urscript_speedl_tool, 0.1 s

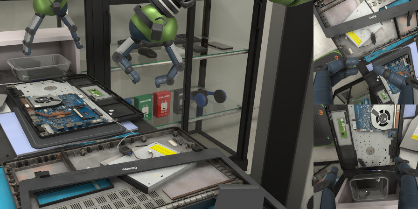R -280 249 1055, 0 100 0, -86 0 -51, 126, tips 0 -75 146, 12 74 147, -12 74 147. L -12 241 721, -9 99 -6, -100 -9 2, 29, tips 0 24 129, 12 -22 130, -12 -22 130. Camera 378, 1 37 93, 100 -3 0

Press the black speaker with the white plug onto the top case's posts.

speedl(in_tool([0.001, 0.009, 0.076, 0.00, 0.00, 0.00]), a=5) # right
rq_move(0) # right
set_thumb([0.000, 0.000, 0.000]) # right
set_index([0.000, 0.000, 0.000]) # right
set_middle([0.000, 0.000, 0.000]) # right
speedl(in_tool([-0.008, 0.001, 0.084, 0.00, 0.00, 0.00]), a=5) # left
rq_move(196) # left
set_thumb([0.000, 0.000, 0.000]) # left
set_index([0.000, 0.000, 0.000]) # left
set_middle([0.000, 0.000, 0.000]) # left
